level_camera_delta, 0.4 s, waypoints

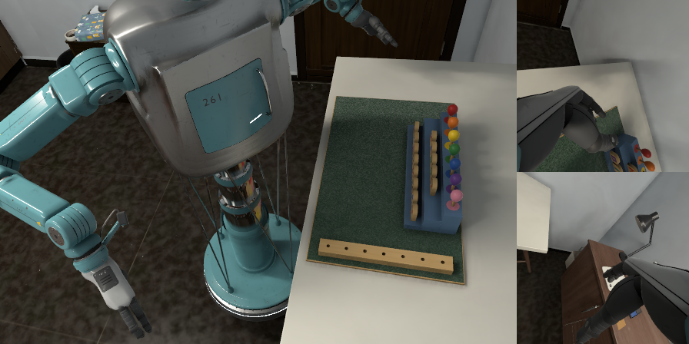R -364 849 356, 0 100 0, 53 0 -85, 96, tips 15 -12 123, 21 106 124, 4 106 125. L 322 878 1213, 52 18 -84, -47 -76 -45, 24, tips 15 -20 124, 15 -74 125, 6 -44 74. Camera 1086, -9 77 63, 99 12 0

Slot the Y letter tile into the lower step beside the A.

R500500500 L500499501500500500500t500500500i500501500m500500500
